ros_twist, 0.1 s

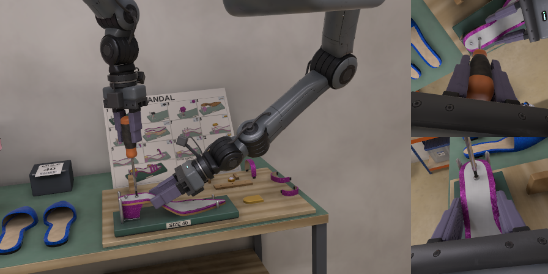R 411 41 78, 55 70 -45, 79 -61 0, 50. L 444 77 241, -1 0 -100, -97 -25 1, 30. Base. Camera -415 716 504, 67 -70 -25, -74 -67 -7

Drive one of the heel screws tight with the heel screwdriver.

right_twist: {linear: {x: 0.000, y: 0.000, z: 0.000}, angular: {x: 0.00, y: 0.00, z: 0.00}}
right_gripper: {position: 0.047}
left_twist: {linear: {x: 0.006, y: -0.005, z: 0.009}, angular: {x: -0.06, y: 0.03, z: -2.02}}
left_gripper: {position: 0.025}
cmd_vel: {linear: {x: 0.000, y: 0.000}, angular: {z: 0.00}}
